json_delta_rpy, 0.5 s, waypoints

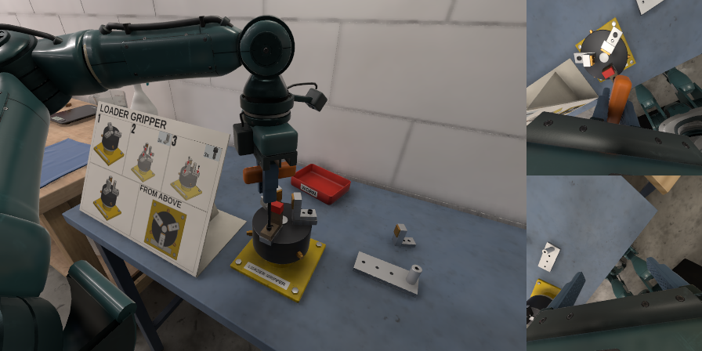R 346 -186 216, 1 -1 -100, -63 -77 0, 110. L 385 222 222, 0 -1 -100, -64 -77 1, 18. Base. Head 33 33. Camera 104 48 468, 70 45 -55, 54 -84 0

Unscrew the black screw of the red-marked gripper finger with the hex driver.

{"right": {"position": {"x": 0.1, "y": -0.4, "z": -0.3}}, "left": {"position": {"x": -0.6, "y": -2.8, "z": -2.0}, "rotation": {"roll": 0.4, "pitch": 0.9, "yaw": 69.4}, "grip": 0.00}, "base": {"forward": -0.3, "left": -0.2, "turn_left": 0.0}}
